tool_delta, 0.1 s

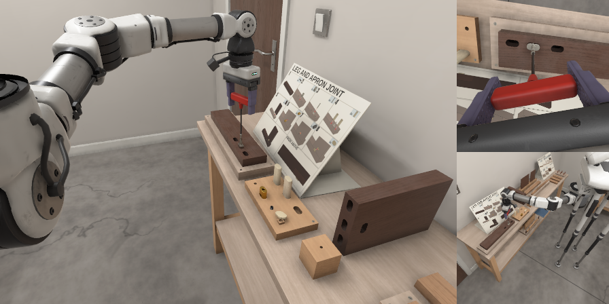R 33 307 779, 1 100 0, -61 1 79, 83. Base. Camera 507, -1 52 86, 100 2 0

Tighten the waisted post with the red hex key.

R498499502500499491486 B500500500
